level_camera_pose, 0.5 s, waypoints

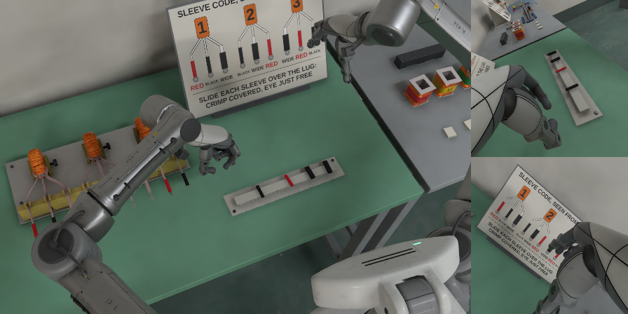R 263 905 824, 0 100 0, -49 0 87, 104, tips 9 -10 133, 25 112 135, 7 113 135, -11 113 131. L 28 1131 664, 11 97 -23, -90 0 -43, 8, tips 17 -34 122, 18 -69 124, 7 -47 80, -11 -43 71. Base. Camera 1211, 5 85 53, 100 -6 0
R566726456500600500451500587104t500500500i500500500m500500500r500500500 L507783416511597477410500457008t500500500i500500500m500500500r500500500 B500500500

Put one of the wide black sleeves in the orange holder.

L554789428511597477411500455008r500500499
